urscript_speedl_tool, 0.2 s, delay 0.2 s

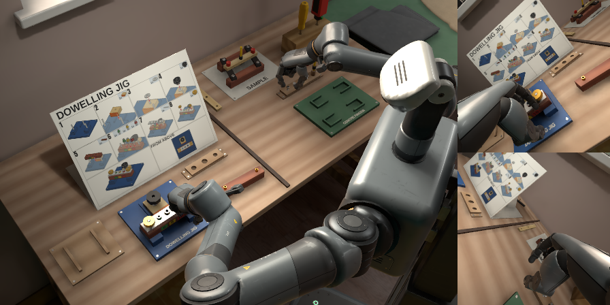R 199 1100 1215, 0 100 0, -91 0 41, 14, tips 17 25 123, 25 67 125, 6 44 75, -13 40 67. L -90 1141 763, -1 100 0, 64 1 -77, 19, tips 17 -20 123, 26 -69 125, 6 -43 75, -13 -40 67. Base. Camera 1226, 1 76 65, 100 -1 0

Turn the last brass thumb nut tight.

speedl(in_tool([0.000, 0.000, 0.000, 0.00, 0.00, 0.00]), a=5) # right
rq_move(219) # right
set_thumb([0.000, 0.000, 0.000]) # right
set_index([0.000, 0.000, 0.000]) # right
set_middle([0.000, 0.000, 0.000]) # right
set_ring([0.000, 0.000, 0.000]) # right
speedl(in_tool([0.060, -0.055, 0.009, 0.00, 0.00, 0.00]), a=5) # left
rq_move(200) # left
set_thumb([0.000, 0.000, 0.000]) # left
set_index([0.000, 0.000, 0.000]) # left
set_middle([0.000, 0.000, 0.000]) # left
set_ring([0.000, 0.000, 0.000]) # left
set_base([0.000, 0.000, 0.00])
